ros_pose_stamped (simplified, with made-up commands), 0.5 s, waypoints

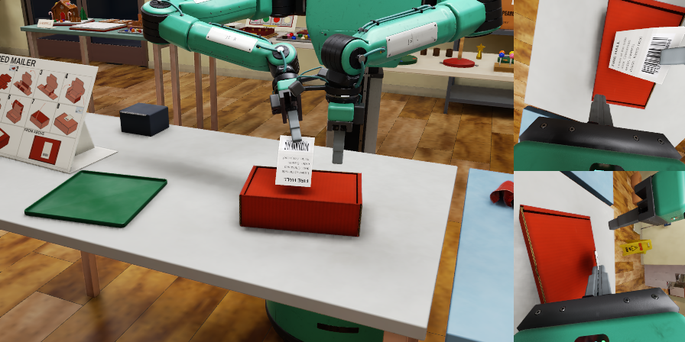R 638 -128 180, 72 25 -65, 67 0 74, 0. L 721 -34 173, 1 0 -100, -100 -1 -1, 0. Base. Camera 1733 -21 567, -91 -16 -39, -18 98 0
right_pose: {position: {x: 0.6380, y: -0.1277, z: 0.1804}, orientation: {x: 0.603, y: 0.678, z: 0.366, w: 0.204}}
right_gripper: {position: 0.0003}
left_pose: {position: {x: 0.7212, y: -0.0341, z: 0.1733}, orientation: {x: -0.709, y: 0.705, z: -0.003, w: 0.001}}
left_gripper: {position: 0.0000}
base: {forward: 0.0000, left: 0.0000, turn_left: 0.000}

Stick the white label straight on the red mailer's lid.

right_pose: {position: {x: 0.6337, y: -0.1268, z: 0.1523}, orientation: {x: 0.602, y: 0.679, z: 0.365, w: 0.206}}
right_gripper: {position: 0.0000}
left_pose: {position: {x: 0.7212, y: -0.0347, z: 0.1733}, orientation: {x: -0.709, y: 0.705, z: -0.003, w: 0.001}}
